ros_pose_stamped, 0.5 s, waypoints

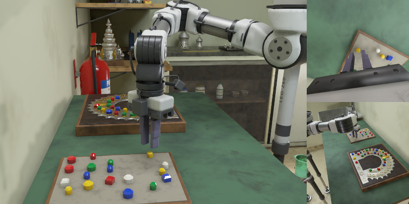R 622 53 58, 1 0 -100, -59 81 0, 22. Base. Camera 743 753 364, -17 -94 -28, -98 18 1
pose: {position: {x: 0.6221, y: 0.0534, z: 0.0576}, orientation: {x: -0.311, y: 0.950, z: -0.001, w: 0.003}}
gripper: {position: 0.0219}
base: {forward: 0.0000, left: 0.0000, turn_left: 0.000}

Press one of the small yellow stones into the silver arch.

pose: {position: {x: 0.6220, y: 0.0546, z: 0.0314}, orientation: {x: -0.311, y: 0.950, z: -0.001, w: 0.003}}
base: {forward: -0.0001, left: -0.0001, turn_left: 0.000}
